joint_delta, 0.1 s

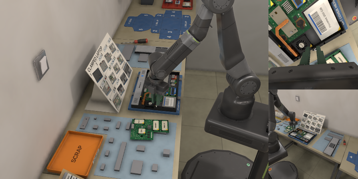R joints -35 31 107 0 41 -45, 411 168 863, 0 0 -100, -99 17 0, 17. Torso joints 416. Base. Camera -28 1139 1744, 40 -69 -60, -87 -48 -2

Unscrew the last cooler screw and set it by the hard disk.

R513502498500501747500 B500500500
